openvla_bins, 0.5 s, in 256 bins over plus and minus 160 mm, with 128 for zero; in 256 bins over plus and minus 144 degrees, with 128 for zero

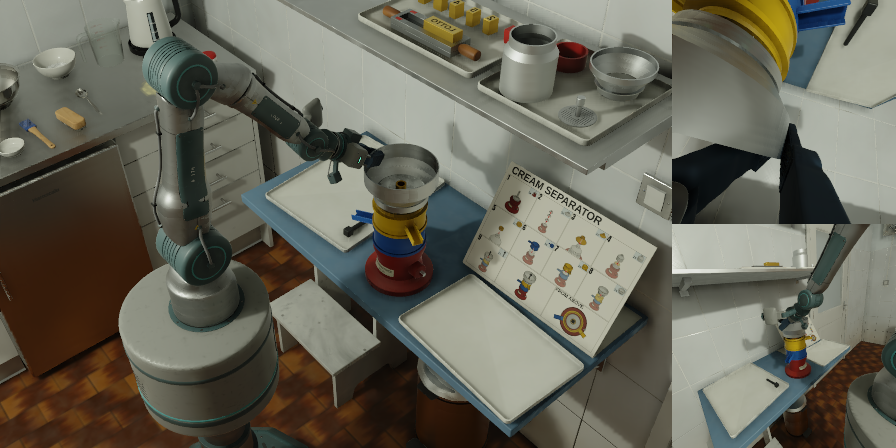R 100 -164 1852, 67 9 74, -61 -50 61, 1. Base. Camera 1449, -4 -74 -67

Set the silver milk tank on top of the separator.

128 136 134 128 128 128 1 128 128 128
